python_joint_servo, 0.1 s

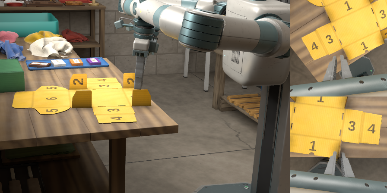R joints 94 37 -91 138 79 -89 103, 462 -124 35, 24 4 -97, -2 -100 -5, 16. L joints 102 39 -91 122 99 -84 65, 507 126 92, 5 -11 -99, -30 -95 9, 14. Torso joints 532. Base. Camera 816 1655 549, -20 -93 -30, -98 20 3
right.servo_j([1.644, 0.649, -1.584, 2.415, 1.386, -1.552, 1.793])
right.gripper.move(0.016)
left.servo_j([1.782, 0.678, -1.588, 2.123, 1.733, -1.471, 1.141])
left.gripper.move(0.014)
torso.move(0.532)
base.move(0.000, 0.000, 0.000)

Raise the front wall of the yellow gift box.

right.servo_j([1.628, 0.648, -1.598, 2.417, 1.359, -1.546, 1.798])
